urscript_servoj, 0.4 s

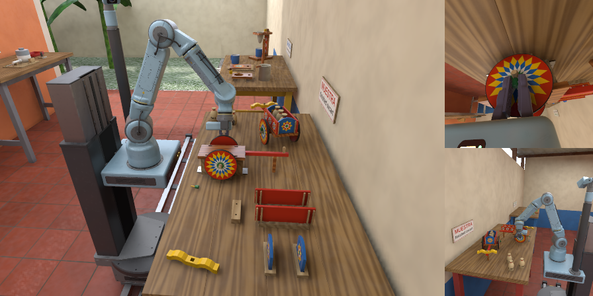R joints -17 17 -19 126 -39 46 98, 443 -70 78, 3 -38 -92, 100 1 3, 11. Torso joints 434. Base. Camera 523 -1085 637, -8 86 -50, 100 8 -1
servoj([-0.2979, 0.2885, -0.3382, 2.1982, -0.6870, 0.7971, 1.7142])
rq_move(217)
set_torso([0.434])
set_base([0.000, 0.000, 0.0000])

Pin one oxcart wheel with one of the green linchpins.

servoj([-0.2910, 0.2806, -0.3344, 2.1947, -0.6756, 0.8051, 1.6948])
rq_move(254)
